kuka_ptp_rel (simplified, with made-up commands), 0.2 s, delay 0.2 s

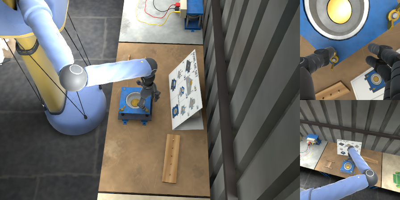R joints 89 65 -114 100 -66 -6 80, 670 -535 116, 0 -1 -100, 71 70 -1, 67, tips 0 -43 177, 15 47 178, -15 47 178. Torso joints 926. Base. Camera 676 -1593 1811, 0 54 -84, 100 -1 -1

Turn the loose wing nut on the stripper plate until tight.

PTP_REL {A1 1.21, A2 0.53, A3 0.17, A4 0.65, A5 -1.16, A6 0.55, A7 0.16}
GRIP(44.3)
SET_thumb({thumb_x 0.0, thumb_y -8.7, thumb_z 3.0})
